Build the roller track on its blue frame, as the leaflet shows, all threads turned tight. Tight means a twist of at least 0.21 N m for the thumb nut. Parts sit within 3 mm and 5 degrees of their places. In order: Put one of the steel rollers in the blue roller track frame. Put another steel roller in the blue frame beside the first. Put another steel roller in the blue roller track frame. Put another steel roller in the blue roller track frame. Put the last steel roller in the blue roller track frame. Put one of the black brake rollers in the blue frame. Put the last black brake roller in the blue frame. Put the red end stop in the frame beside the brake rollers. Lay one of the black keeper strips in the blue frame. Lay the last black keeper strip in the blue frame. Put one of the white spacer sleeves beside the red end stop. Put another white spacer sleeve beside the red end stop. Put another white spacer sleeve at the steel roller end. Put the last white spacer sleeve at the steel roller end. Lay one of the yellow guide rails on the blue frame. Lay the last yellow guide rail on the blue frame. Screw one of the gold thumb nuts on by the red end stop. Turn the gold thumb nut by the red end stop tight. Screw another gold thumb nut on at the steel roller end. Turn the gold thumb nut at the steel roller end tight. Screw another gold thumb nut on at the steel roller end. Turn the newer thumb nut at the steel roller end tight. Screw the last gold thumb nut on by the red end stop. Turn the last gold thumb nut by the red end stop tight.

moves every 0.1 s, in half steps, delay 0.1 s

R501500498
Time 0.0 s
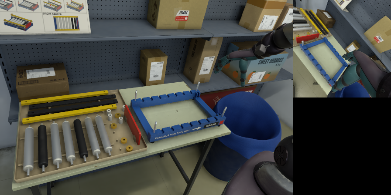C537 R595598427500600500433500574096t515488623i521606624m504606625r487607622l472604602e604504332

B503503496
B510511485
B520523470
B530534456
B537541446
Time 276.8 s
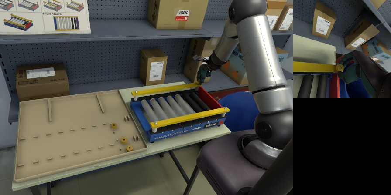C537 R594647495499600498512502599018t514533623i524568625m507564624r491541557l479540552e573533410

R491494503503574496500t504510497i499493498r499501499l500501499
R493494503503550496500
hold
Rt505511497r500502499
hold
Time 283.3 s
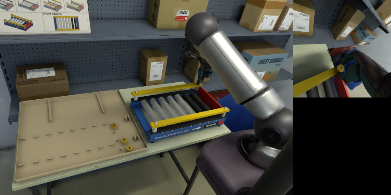C537 R593647496499600499541501591023t514529624i524569625m506567626r490543556l478542551e547548404

R502494498502420500500m500506500r500498506l500500503e728396532
R500490500502420500500t501496500i500501500m501507501r500498504l500499503
R500490502504420501500i500498500m501506501r500497504l501498506e675464518
R499490504504408501500m501504501r500498504e655488517
R502492502504386501500m501500500l500500503
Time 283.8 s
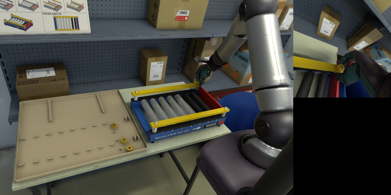C537 R593647495500600499491501600035t515523624i524572625m506574625r490540561l478540556e586529411

R502494502502366500500m500498500l500500502
R504498501502354502500r500500502
R504500499500348502500m499498500
R505502497500346502500e547592566
R507502495498346500500r500501501
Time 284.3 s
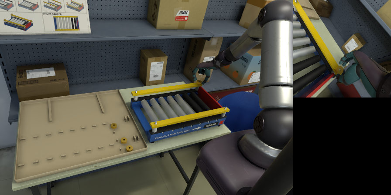C537 R593646497500600501417500556034t515522624i524571625m506572625r490539565l478539559e607535417

R505504495498346500500
R505504495498346500500
R505504495496346497500
R503502494496358497500t500505500i500495500m500495500
R503502494496380497500
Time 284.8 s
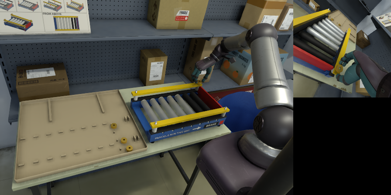C537 R593646497499600501405500469034t515522624i524571625m506571625r490540566l478539559e610556430

R499502494496412497500i500495500m500495500
R501502494498446498500t500504500i499500500
R501500494498494498500t500504500m500500499
R503500496500548500500t500504500i500502500e512454488
R501498496500592500500t500504500
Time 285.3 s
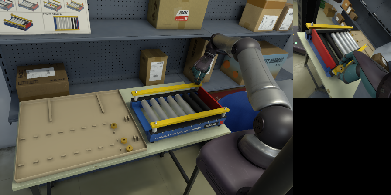C537 R593647497500600500435500424024t515529624i523569626m506567625r490540566l478539559e605572436

R503498496500620500500t500504499i500496499m500497499
R503498494500634500500t501508498i499493499m500494499r500500497l501500498
R501498494500638500500t502512496i499491498m500491498
R501498494500640500500m500494498r500500497l501501497
R501498494500640500500t503513496i499492498m500494498r500500497e489394436
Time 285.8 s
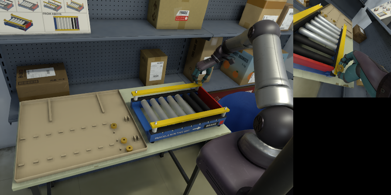C537 R593647497500600500400500492019t514531624i524567625m506564625r490540563l479539557e610553429

R501498494500640502500r500500497l500500498
R501496494500640500500t503514496r500500497l500500498
R499496494500640500500r500500497l500500498
R499498494500638500500e439438450
R499498494500630500500t503514496m500496499r500501497l500501498
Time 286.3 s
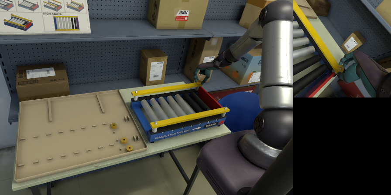C537 R593647496500600499433500574019t514531624i524566625m506564624r490540559l479540554e607535417

R499498494500616498500
R499500494500602498500
R497498495502584498500t504514496r499501499l500501498
R496496497502556498500
hold
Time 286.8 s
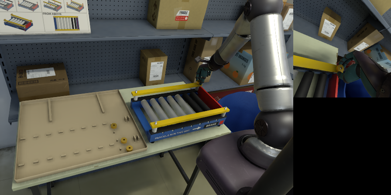C537 R593647496499600499498501600019t514532624i524566625m506564625r490541557l478541551e590529411

Rm500494498r500502499
hold
hold
Rt504510498i499495499m500496499
Rt502506498i499497499m500498499
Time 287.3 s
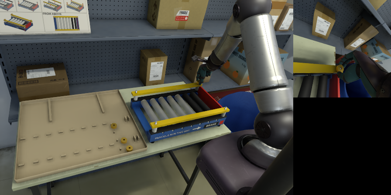C537 R593647496500600500507500600019t514531624i524566625m506564625r490543556l478542551e581530410

R498498498500498500500t500501500i500499500m500499500
R500500498500488500500t500499500i500502500m500502500
R500500498500464500500t500497500i500504500m500504500
R500498498500440502500t501493500i500506500m500506500r500499501l500499501e621490514
R504496499500418502500t501493500m500506500r500499502
R504494501502396502500i500501500m500505500r500498506l500499504
